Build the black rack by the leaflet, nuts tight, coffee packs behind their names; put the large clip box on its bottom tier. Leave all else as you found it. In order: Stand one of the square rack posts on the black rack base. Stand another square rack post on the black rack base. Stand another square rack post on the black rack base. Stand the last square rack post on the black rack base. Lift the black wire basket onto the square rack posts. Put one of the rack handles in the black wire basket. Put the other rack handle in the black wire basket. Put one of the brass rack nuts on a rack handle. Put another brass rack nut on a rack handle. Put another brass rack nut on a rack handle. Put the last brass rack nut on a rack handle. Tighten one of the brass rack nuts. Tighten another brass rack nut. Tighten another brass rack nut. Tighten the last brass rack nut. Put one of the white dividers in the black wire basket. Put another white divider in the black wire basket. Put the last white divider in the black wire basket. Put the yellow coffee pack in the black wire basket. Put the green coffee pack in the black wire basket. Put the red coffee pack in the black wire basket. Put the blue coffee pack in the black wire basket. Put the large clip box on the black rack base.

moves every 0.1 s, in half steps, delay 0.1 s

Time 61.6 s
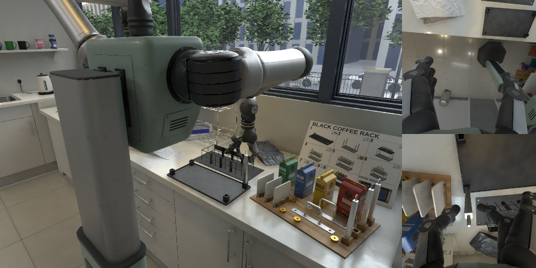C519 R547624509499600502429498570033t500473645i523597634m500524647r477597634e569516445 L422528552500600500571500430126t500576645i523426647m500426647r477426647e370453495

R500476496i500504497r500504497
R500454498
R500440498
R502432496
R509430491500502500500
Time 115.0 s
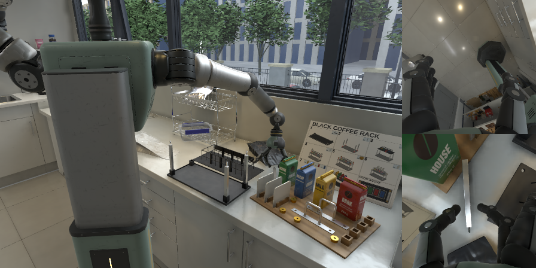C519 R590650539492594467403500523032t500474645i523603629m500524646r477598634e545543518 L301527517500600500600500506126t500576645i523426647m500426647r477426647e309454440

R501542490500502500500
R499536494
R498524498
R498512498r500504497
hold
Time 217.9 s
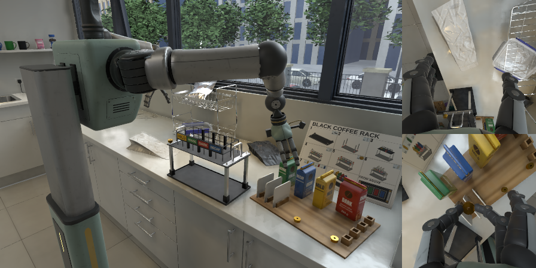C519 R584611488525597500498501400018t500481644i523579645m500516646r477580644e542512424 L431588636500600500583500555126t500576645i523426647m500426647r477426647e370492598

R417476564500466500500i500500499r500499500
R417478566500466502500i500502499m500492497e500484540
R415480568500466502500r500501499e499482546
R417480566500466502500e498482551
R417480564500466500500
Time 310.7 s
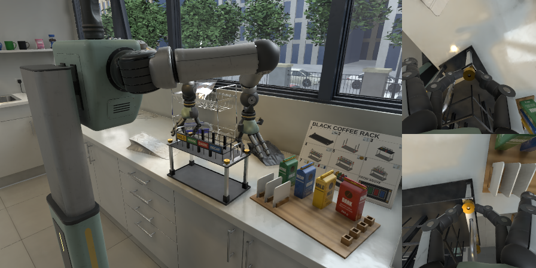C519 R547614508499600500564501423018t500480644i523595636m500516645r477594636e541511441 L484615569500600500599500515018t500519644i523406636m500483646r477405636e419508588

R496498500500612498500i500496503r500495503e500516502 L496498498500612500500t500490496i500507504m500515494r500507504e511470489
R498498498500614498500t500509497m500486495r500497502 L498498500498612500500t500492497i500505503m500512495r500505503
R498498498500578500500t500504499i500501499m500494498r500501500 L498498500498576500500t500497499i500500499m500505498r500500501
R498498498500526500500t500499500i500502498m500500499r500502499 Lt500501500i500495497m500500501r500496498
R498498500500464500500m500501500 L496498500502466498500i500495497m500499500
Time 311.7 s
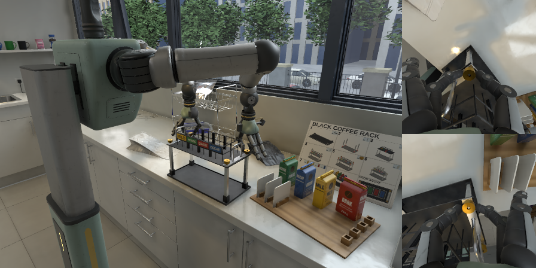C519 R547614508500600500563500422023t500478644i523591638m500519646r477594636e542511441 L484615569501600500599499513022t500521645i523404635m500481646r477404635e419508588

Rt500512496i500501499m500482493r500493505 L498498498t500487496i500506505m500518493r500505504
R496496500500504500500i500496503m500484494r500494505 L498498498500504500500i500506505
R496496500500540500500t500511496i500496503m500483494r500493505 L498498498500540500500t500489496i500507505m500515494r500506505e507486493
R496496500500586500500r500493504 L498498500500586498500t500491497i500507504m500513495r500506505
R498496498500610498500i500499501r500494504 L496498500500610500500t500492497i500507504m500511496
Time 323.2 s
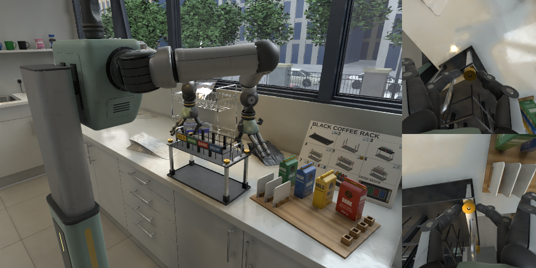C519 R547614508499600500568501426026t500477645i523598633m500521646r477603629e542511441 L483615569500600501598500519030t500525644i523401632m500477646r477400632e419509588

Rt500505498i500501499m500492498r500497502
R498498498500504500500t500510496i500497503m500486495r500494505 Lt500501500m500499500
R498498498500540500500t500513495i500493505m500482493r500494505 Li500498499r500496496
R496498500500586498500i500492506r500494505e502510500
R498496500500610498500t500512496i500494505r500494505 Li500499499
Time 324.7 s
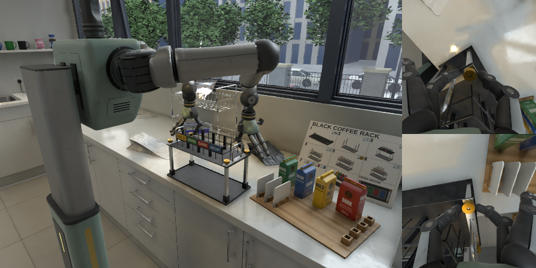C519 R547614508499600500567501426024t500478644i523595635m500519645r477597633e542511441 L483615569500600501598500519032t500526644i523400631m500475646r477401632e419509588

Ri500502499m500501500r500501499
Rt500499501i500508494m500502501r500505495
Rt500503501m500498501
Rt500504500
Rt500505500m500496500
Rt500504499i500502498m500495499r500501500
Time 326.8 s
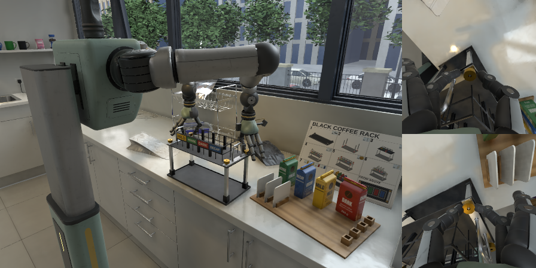C519 R547614509499600500542500409017t500482644i523585641m500516646r477584643e542513441 L483615569500600501598499519032t500526644i523400631m500476646r477401632e419509588

Rr500503498
Rt500500499m500500499r500502498
R498500498500498500500t500498500m500501500r500505497
R498498498500484500500t500496500m500504500r500503498
R496498498500470498500t500496500r500504497
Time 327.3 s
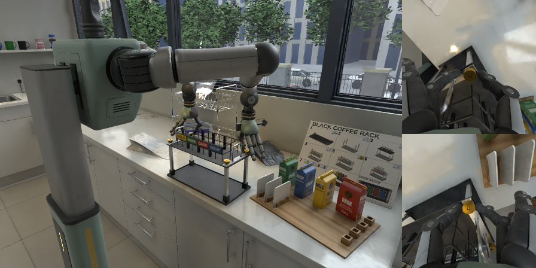C519 R547614508499600500543501410022t500479644i523588640m500519646r477586642e542513441 L483615569500600501598499519032t500526644i523400631m500476646r477401632e419509588

R496498500500462498500m500503500r500504497
R498498500500462500500i500507496m500502500r500505496
R498498498500474500500i500511492r500509494
Ri500511492m500501500r500510493
Ri500509493m500501500r500509493
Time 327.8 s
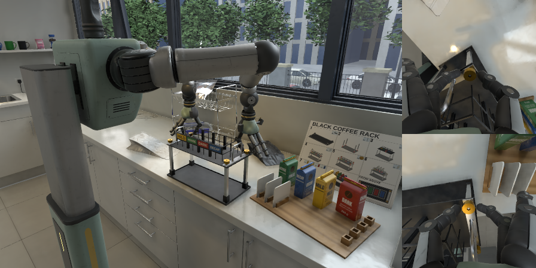C519 R547614508500600500566500425030t500475644i523591639m500522646r477592638e542511441 L483615569500600501598499519032t500526644i523400631m500476646r477401632e419509588

hold
Ri500504497r500503497
Rt500504500m500496500
hold
hold
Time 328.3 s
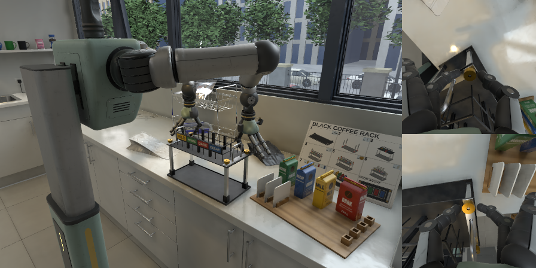C519 R547614508500600500568500426028t500476644i523601630m500522646r477600631e542511441 L483615569500600501598499519032t500526644i523400631m500476646r477401632e419509588

Rt500504500m500496500
Rt500504500m500496500
Rt500503499i500501499m500494498r500502498
Rt500511496i500499501m500483493r500500499
Rt500519492i500496504m500472486r500497502
Rt500521490i500493506m500470484r500495504
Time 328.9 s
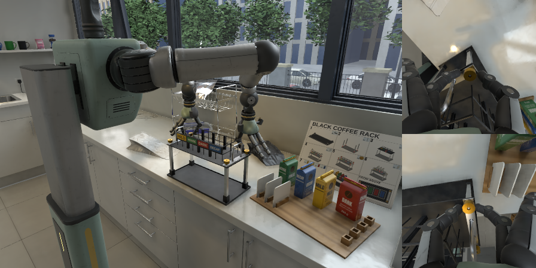C519 R547614508500600500568500426021t500479645i523601631m500518646r477599632e542511441 L483615569500600501598499519032t500526644i523400631m500476646r477401632e419509588

R498496500t500522490i500492506m500470484r500495504
Rr500497502
R498496500500502500500i500494504r500498501
R498496500500514500500i500494504r500498501
R498496500500530500500i500494504r500496502
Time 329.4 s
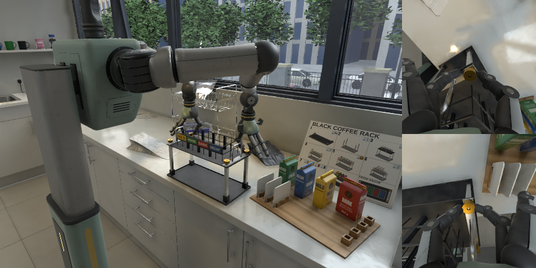C519 R547614508500600500567500426017t500481644i523591638m500516645r477590639e542511441 L483615569500600501598499519032t500526644i523400631m500476646r477401632e419509588

R498496500500538500500i500495503r500495503e500500502
R496496498500538500500r500495503
R496496498500526500500t500521491i500498501r500495503
R496496498500512500500t500518493i500498501m500474488
Rt500508498i500499500m500488496r500500499
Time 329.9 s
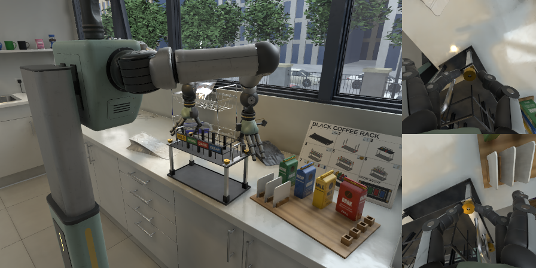C519 R547614508499600500543500410017t500481644i523585642m500516645r477584642e542512441 L484615569500600501598499519032t500526644i523400631m500476646r477401632e419509588

Rt500499500i500501500m500499500r500503498
Rm500501500
R498498500
R498498500500498500500t500500499m500500499r500501500
Rt500498499m500501499
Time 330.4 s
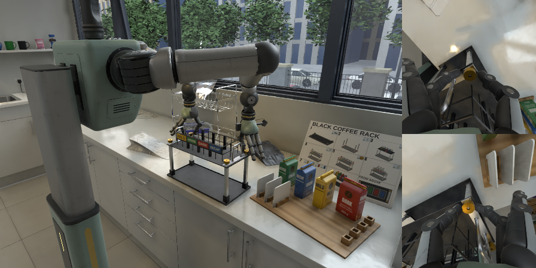C519 R547614508499600500542500409021t500479644i523586642m500518646r477586641e542512441 L483615569500600501598499519032t500526644i523400631m500476646r477401632e419509588

R498498500500486500500t500497499m500503499
R498498498500470500500t500497500m500503500
R496498498500462500500t500498500i500502498r500502499
R496498498500462500500t500499501i500508494m500503501r500509494
R496498500500474500500t500499501i500514490r500512491
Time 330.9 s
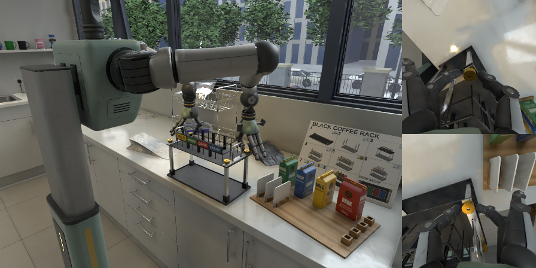C519 R547614508499600500559500419027t500476644i523586642m500521645r477587641e542511441 L483615569500600501598499519032t500526644i523400631m500476646r477401632e419509588

Rt500499501i500515489r500510492
Rt500499501i500510492m500502501r500508493
Rr500506495
R498496498t500499500i500504497
R498478498 L498482498e502486498
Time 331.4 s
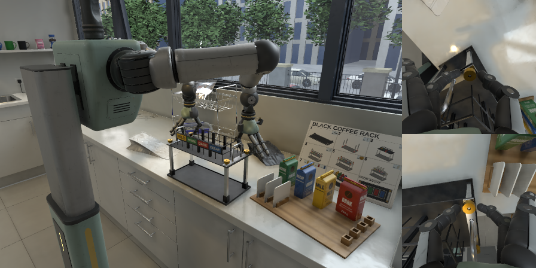C519 R547614509499600500568501426031t500475645i523596635m500524646r477600631e541511442 L483615569500600501598499519032t500526644i523400631m500476646r477401632e419509588

R498456498i500504496r500501499 L498460498500502500500e498474498
R496432498i500504497 L496440498500514500500e496464496
R494416497i500504496e491446495 L494430499500526500500e493454495
R487422491500490500500i500507494e491442489 L489430491500532500500
R478448482500478500500i500504496e494464483 L478442482500534500500
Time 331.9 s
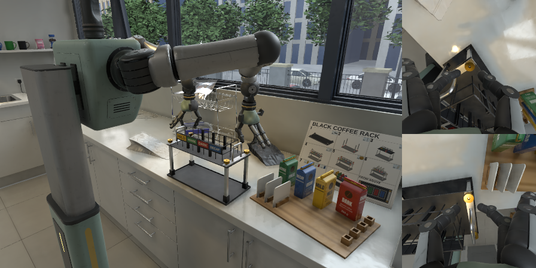C519 R547600508499600500568501426032t500474645i523598634m500524647r477602629e541503439 L483603569501600501600499509032t500526644i523400631m500476646r477401632e417501588

R471472473500470500500i500504496e497484476 L464460468498536500500
R468488467500466500500e498490478 L452478453498536500500
R466496466498462500500e499494476 L445488444500536502500
R464494468500462500500 L441492442500536502500
R464494466500464500500 L439494442500536500500
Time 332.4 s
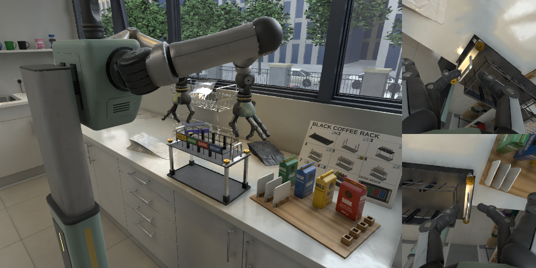C519 R540593501500600500586500448032t500474645i523602629m500524647r477603629e540497431 L474593559501600501597499475032t500526644i523400631m500476646r477401632e411493589

R464494466498464500500 L439494442500536500500
R464494466500464500500 L448504451500536500500
R464496466500462500500 L460520462498536500500
R466496466500462500500 L473542473498536502500
R466496468500464502500 L487558487500534502500
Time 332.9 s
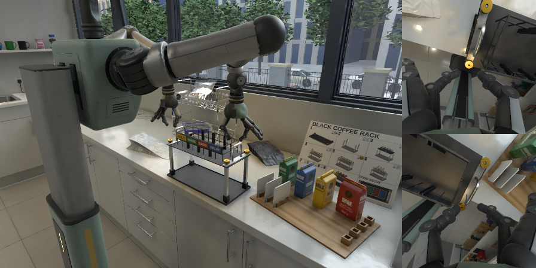C519 R531592491500600501598500481032t500474645i523602629m500524647r477603629e539497422 L460595545501600500583499444032t500526644i523400631m500476646r477401632e409492590

R466500468498464502500 L494556497500526500500
R468506469498464500500 L496544498500518500500e512520501
R475530477500474500500e501510492 L496522500500510500500
R482556486500488500500 L496506500
R491562493500496500500
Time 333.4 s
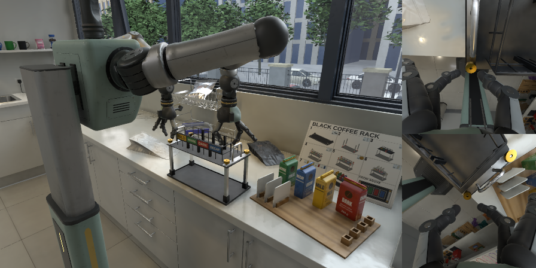C519 R523595483499600500599501513032t500474645i523602629m500524647r477603629e539498416 L458607543500600500568500427032t500526644i523400631m500476646r477401632e413498589

R496554498
R498532500
R498510500
hold
hold
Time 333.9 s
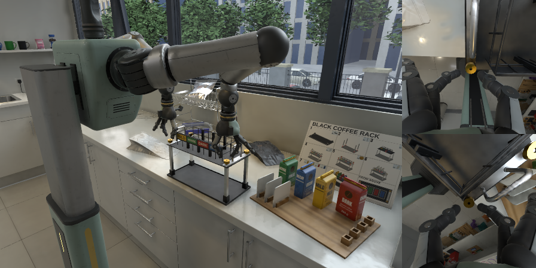C519 R523606483499600500599501515032t500474645i523602629m500524647r477603629e540503419 L458607543500600500568500427032t500526644i523400631m500476646r477401632e413498589

hold
hold
hold
R498498502
hold
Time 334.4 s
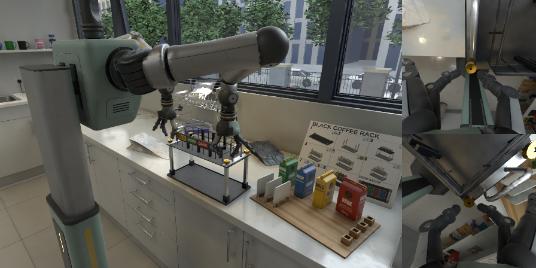C519 R523606483499600500599501515032t500474645i523602629m500524647r477603629e540504418 L458607543500600500569500427032t500526644i523400631m500476646r477401632e413498589

hold
R496512498 L500512498498500498500i500498498r500497497
R498526496 L502526498496500496500t500499500m500503500
R498530498 L500530500t500495499i500500499m500509498r500499499
R498524500 L498524500t500499500i500497498m500501500r500496497
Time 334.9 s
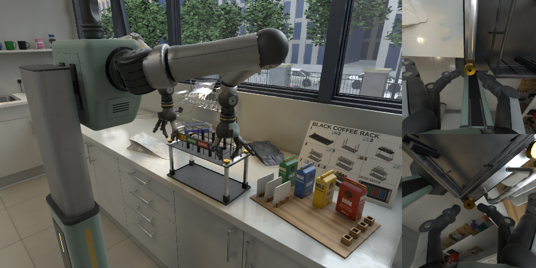C519 R523608483499600500599501515032t500474645i523602629m500524647r477603629e540505419 L458609543501600499569499427032t500526644i523400631m500476646r477401632e413501590

R498512498 L498514498i500496496m500498501
Li500496496m500495501
R496498498
hold
Rt500501500m500498500 Lt500500501m500502500
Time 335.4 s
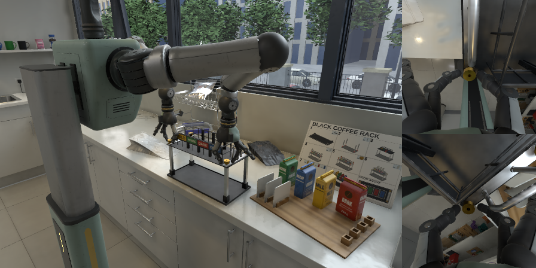C519 R523613482499600500599501515032t500474645i523602629m500524647r477603629e541507420 L459614543502600499569498427029t500524644i523398629m500477647r477398630e414503590

Rt500505500m500495500 Lt500496500m500505500
hold
Rm500495500 Lt500498500m500501500
Rt500501500m500497499 Lt500497499i500501501m500505498r500501501
Rt500505498i500498502m500491497r500497502 Lt500493498i500504503m500511496r500504503
Rt500510497i500495504m500485494r500494505 Lt500488496i500506505m500518493r500506505
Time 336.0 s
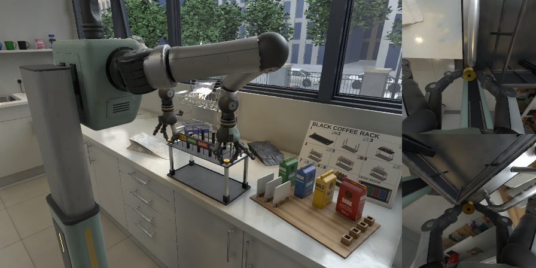C519 R523613482499600500599501515023t500478645i523602629m500519647r477603629e541507420 L459613543502600499569498427023t500522645i523398629m500481646r477398629e414503590

Rt500512496i500494505m500481493r500494505 Lt500488496i500506505r500506505
R496498500500508498500i500494505r500494505 L496498500500508500500t500488496i500506505m500517494r500506505
R496498500500546498500t500512496i500494505m500482493r500494505 L496498500500550500500t500488496i500506505r500506505
R496498500502586500500i500493505r500493505 L498498500500592500500i500507505r500507505
R496498500502604500500i500493505r500493504 L498498498500612500500t500488496i500507504r500506504e511478489
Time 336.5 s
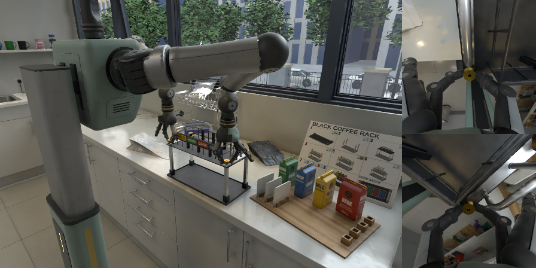C519 R523613482500600500600500508020t500480644i523597634m500517646r477596635e541507420 L459614543502600498563498422019t500520644i523405635m500484645r477405635e414503590

R496498500500600500500t500509497i500496503m500486495r500496503 L498498498498610500500t500491497i500504503m500513495r500502502
R498498500500562500500t500503499i500502499m500495499r500502499 L496498500498570500500t500497499i500498499m500505498r500498498
R498498500500512500500t500499500i500504497m500501500r500505497 L496498500500514500500t500501500i500495497m500501500r500496497
R496498500500458498500i500504497 L496498500500454500500t500501500m500499500
R496498500500414500500t500499500m500501500 L498500500500406498500t500501500r500496497
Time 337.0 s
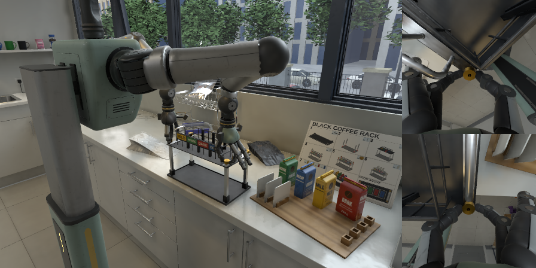C519 R523613483500600501580501440021t500479645i523592637m500518646r477592638e541509419 L459613543500600498489498401020t500521644i523409638m500482646r477411640e416499588

R498498500500396500500t500499500e499488508 L498500500502386498500t500501500e493520509
R498498500500400500500t500501500i500509493r500509492 L496500500502392500500t500499500i500491493m500502500r500487489
R498498500500438500500i500508494m500497499r500509493 L498498498500434500500t500493498i500494495m500509497r500489491
R496498498t500506498i500503498m500489496r500504497 L498498498500476500500t500489496i500501501m500516494r500494495
Rt500511496i500497503m500482493r500494504 Lt500487496i500506505m500518493r500501500
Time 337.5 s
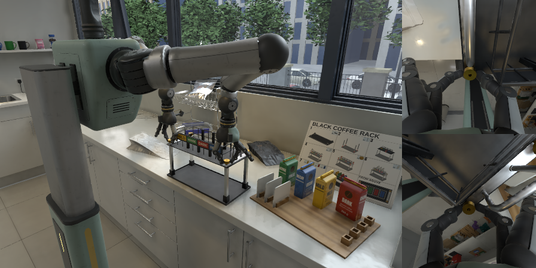C519 R523613483499600501599500514023t500478645i523600631m500519647r477599632e541508419 L459614543502600499567498426021t500522645i523401633m500483646r477405636e414503590

R498498498500508500500t500512496i500493506m500481493r500494505 L498498500500508500500i500506505r500503502
R498498500500546500500i500492506r500494505 L496498500500550500500i500507505r500503502
R496496500500586498500t500512496i500493505r500493504 L496498500500594500500m500517493e505482493
R496498500500604498500t500511496i500494504m500485494r500493505 L496498500498614500500r500499500
R498498500500600500500t500508498m500488496r500496502e501502506 L498498500498608500500t500492497m500513495
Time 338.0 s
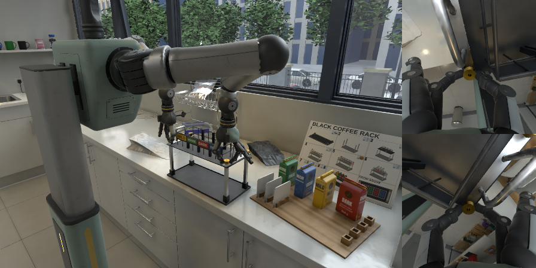C519 R523613483500600501600501491019t500480644i523594636m500517646r477595635e541509419 L459614543501600499548498412018t500520644i523409638m500484646r477412641e415502590

R498496500500562500500t500503499i500501499m500496499r500503498 L498498500500566500500t500497499i500499499m500504499r500499499
R498498500500514500500t500499500i500503498m500501500r500505497 L498498498500516498500t500501500i500498499m500499500
R498498500500456500500r500504498 L498498498500454498500
R498498500500414500500t500499500m500501500r500503498 L496498500500406500500t500501500e491514509
R496498500500396500500t500499500 L496498500500386500500t500501500m500500499
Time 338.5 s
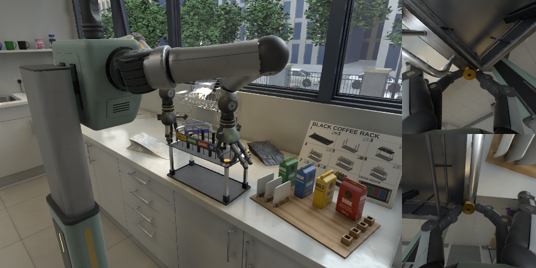C519 R523613483500600500587500450023t500478645i523593637m500519646r477594636e541509419 L459614543501600498502498400021t500521644i523409638m500482646r477412640e415500589

R496498500500400500500t500501500i500509492m500498500r500507493 L498500500500392500500t500499500i500489491m500502500r500488491
R498498498500438500500t500506498i500506495m500490497r500507494 L498500500500432500500t500493498i500491492m500508497r500489492
R498498498500478500500t500511497i500499500m500483494r500504497 Lt500489497i500495496m500515495r500496497
Ri500494505r500498501 L496498498502496500500t500487496i500504503m500517494r500505503
R496498500500508500500t500506498m500492497r500495504 L496498498502508500500i500506504
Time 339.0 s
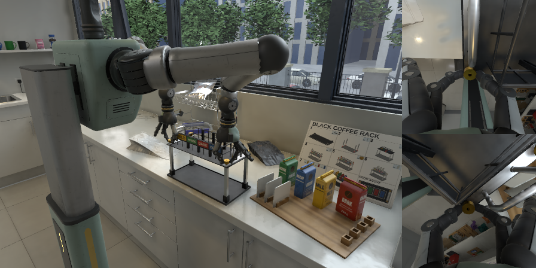C519 R523613483500600501599500515020t500479644i523598632m500517646r477596635e541508419 L459614543502600498569498427019t500521644i523403634m500484645r477403634e414504591

R496498500500546500500t500504499i500493504m500494498e501496506 L498498500500550500500t500488496i500505504m500517494r500507504
R496498500500586500500i500493504r500494504 L498498500498594500500i500503502r500507504
R496498500500604498500i500493504m500492497r500497502 L496498500498614500500t500490496m500515494r500507504e507476491
R498498498500600498500m500494498 L498498500498610500500t500493498m500511496r500504502
R498498498500562500500t500501500i500501500m500498500r500502498 L498498498500566500500t500497499i500499499m500504499r500499499
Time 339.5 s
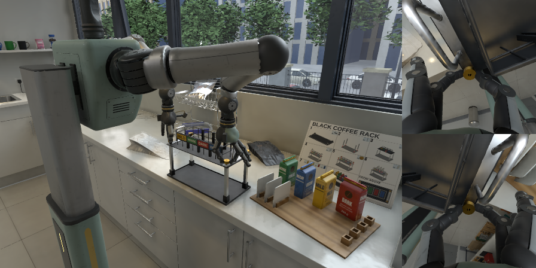C519 R523613483500600500592500462019t500480644i523588640m500517646r477589640e541509419 L459614543501600498517498401018t500519644i523412641m500484646r477414640e415500589

R498498498500514500500t500499500i500504498m500501500r500503498 L498498498500514498500t500501500m500499500r500496497
R496498500500458500500 L496500498500454498500
R496498500500414500500t500499500m500501500r500501500e500492504 L496500500500408500500t500501500
R498498500500394500500t500499500m500501500r500501500 L496498500500386500500t500501500m500500499
R498498500500400500500t500501500i500513490m500498500r500510492 L498498500502390500500t500499500i500483487m500502500r500486491e493516509
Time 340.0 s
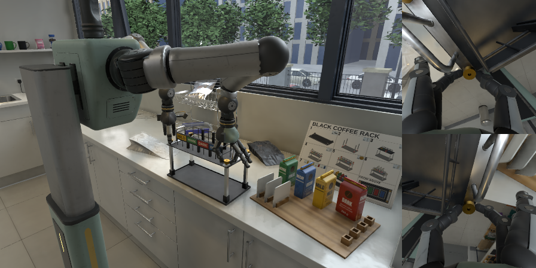C519 R523613482500600500594500467023t500478645i523590639m500519646r477593637e541509419 L459614543501600498523498403022t500521645i523415643m500482646r477412639e415501590

R496498500500438500500t500504499i500510492m500493498r500509493 L498500500502434500500t500493498i500484488m500509497r500489494
Rt500508498i500503498m500488496r500504496 L496500500500476500500t500488496i500489492m500516494r500498499
Rt500510497i500495504m500484494r500496503 Lt500487495i500498499m500517493r500506505
R496498500500508500500t500510497i500494505m500484494r500494505 L498498500500508500500i500503502m500517493
R498498500500546500500t500510497i500494505m500484494r500494505e500498504 L498498500500550500500t500488496i500504502r500507505
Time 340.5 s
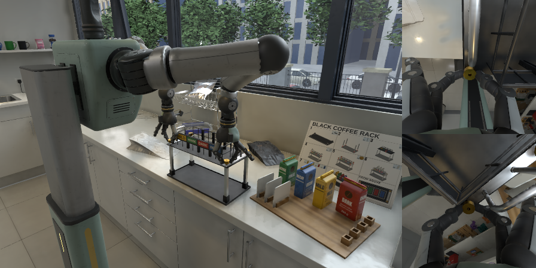C519 R523613483500600501599500515019t500480644i523598633m500517646r477599633e541508419 L459614543502600499569498428018t500520644i523405636m500484645r477403634e414504590

R498498500500586500500t500509497i500494504m500485494r500493505 L498498500500594500500i500504502r500505504
R496498500500604498500i500496503m500486495 L498498500500614500500i500506504
R496498500500600498500t500506498i500498501m500490497r500498502 L498498498498608500500t500491497m500513495r500502501e507476491
R498498500500564500500t500502499i500504497m500497499r500502498 L496498498498568500500t500497499i500501500m500505499r500500499
R498498500500514500500t500499500m500500499r500504498 L496498500500516500500t500501500i500497498m500499500r500498499
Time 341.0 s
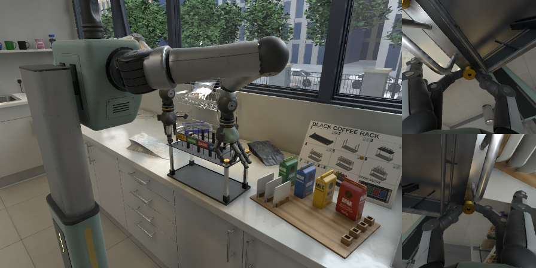C519 R523613483500600500584500446018t500480644i523588641m500516646r477590639e541509419 L459614543500600498498498400018t500519644i523412641m500484645r477411640e416499588

R498498500500456500500i500506496m500501500e500492504 L496498500500454500500
R498498500500414500500t500499500 L498498500500406498500t500501500
R498498498500396500500t500499500m500501500 L498500500500388498500t500501500m500500499
R496498500500402500500t500498500m500502500 L498500500502394500500t500502500m500499500
R496498500500438500500t500497500e501492506 L498498498502432500500
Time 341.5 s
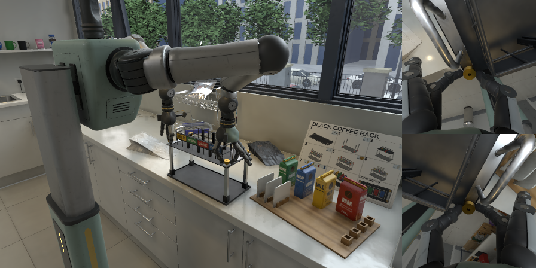C519 R523613482500600500599500487023t500478645i523592638m500519647r477593637e541509419 L459614543501600498544497410022t500522645i523409639m500482646r477409639e414502590

Rt500499500 L496498498500474500500m500499500
Ri500502499m500502500r500502499 Li500497498m500498500r500497498
R498498498500500500500i500505496r500505496 Li500493495m500498501r500492494
Rt500499500r500507495 Lt500501500i500491493m500497501
R498498500i500507494m500501500 Li500492493r500493494
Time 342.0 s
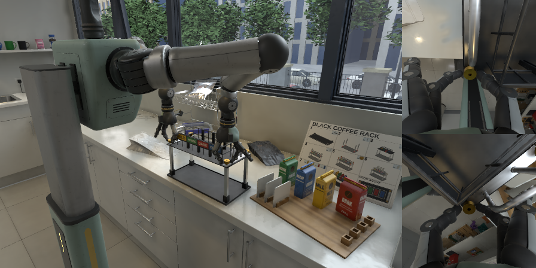C519 R523613483500600500599500515027t500477645i523594637m500521646r477596635e541508419 L459614543502600499569498428025t500523645i523407637m500480646r477407638e414504591

Rt500501500i500508493m500499500r500506495 Lt500499500i500494494m500501500r500493494
Rt500502500 Lt500500501m500501500
Rt500504499i500505496m500494498r500501499 Lt500496499i500499499m500506498r500496496
Rt500501500i500504496m500499500r500501499 Lt500499500i500498499m500501500r500497497
Rt500503500i500503497m500497500 Lt500499500
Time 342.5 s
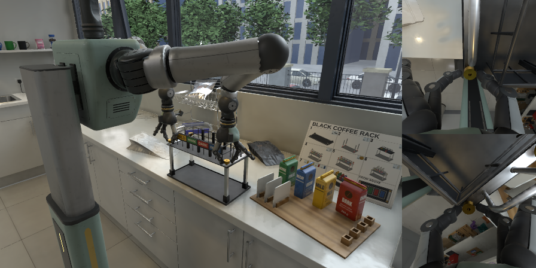C519 R523613483500600500599500515026t500477645i523599632m500521646r477602630e541508419 L459613543502600499569498427026t500523645i523399629m500479646r477399631e414504591

Rt500503499i500501499m500495499r500499500 Lt500495499i500501501m500505499r500501500
Rt500509498i500494505m500487496r500496504 Lt500490497i500505505m500513496r500506505
Rt500512496i500494505m500482493r500494505 Lt500487495i500506505m500518493
R496498500500508500500i500494505r500494505 L498500500500508500500t500488496i500506505r500506505
R496498498500546500500t500512496i500494505m500483493r500494505 L498500500500550500500t500488496i500506505m500517494r500506505e506490495
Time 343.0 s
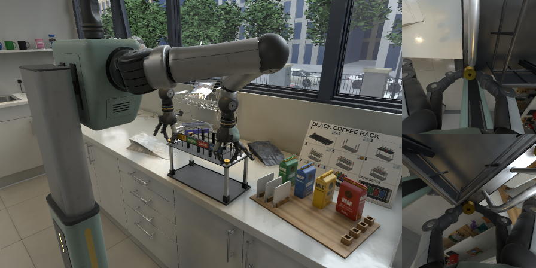C519 R523613483500600500599500515018t500481644i523598633m500517646r477599632e541508419 L459614543502600499569498427018t500520644i523401632m500484645r477402633e414504591

R496498498500586500500i500493505r500494505 L496498500500594500500i500506505r500507505
R498498500500602498500t500511496r500493505 L496500500500612500500i500507505r500507504
R498498500500598498500t500508497m500487495r500496503 L498500498498606500500t500491497i500504503m500513495r500504503e507478491
R496498500500562500500t500503499i500502498m500496499r500501499 L498498500498566500500t500497499i500499499m500504498r500498499
R498498500500514500500t500499500i500505497m500501500r500505497 L498498500500516500500t500501500i500495496m500499500r500495497
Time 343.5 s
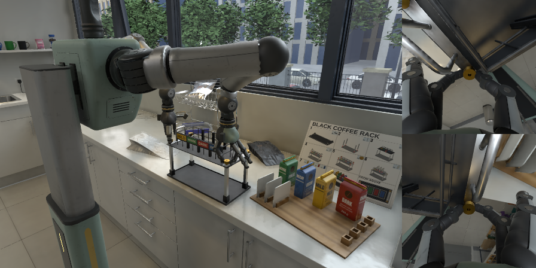C519 R523613483500600500588500453018t500481644i523590639m500517646r477591639e541510419 L459614543500600498506498400018t500519644i523409638m500484646r477411639e416499589

R498498500500458500500i500504498e500492504 L496500498500454500500i500496497
R498498500500414500500t500499500i500503498m500501500 L496500498500406498500t500501500
R496498500500396500500t500499500 L496500500500388498500t500501500m500500499
R496498498500400500500t500501500i500508493m500498500r500509493e499490508 L498498500502392500500t500499500i500491492m500501500r500491493
R498498498500438500500t500506498i500505496m500490497r500505496 L498498500502432500500t500493498i500494495m500508497r500495496
